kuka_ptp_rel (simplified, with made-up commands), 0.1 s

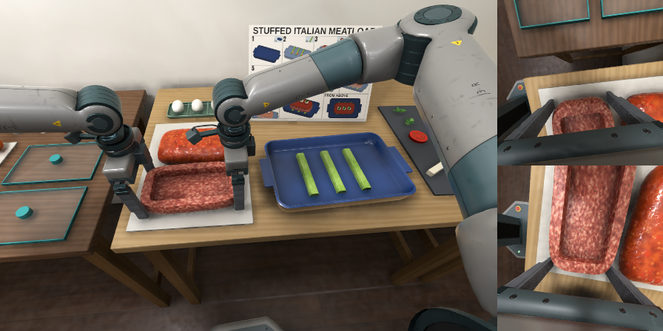R joints 97 21 -107 113 -90 74 4, 509 -38 26, 0 0 -100, 100 -4 0, 128. L joints 100 42 -112 120 -91 73 -16, 519 200 27, 0 0 -100, 100 -4 0, 128. Torso joints 684. Base. Head -9 49. Camera 133 -11 545, 64 -10 -76, -15 -99 0

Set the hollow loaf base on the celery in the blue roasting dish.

R: GRIP(125.0)
L: GRIP(125.0)
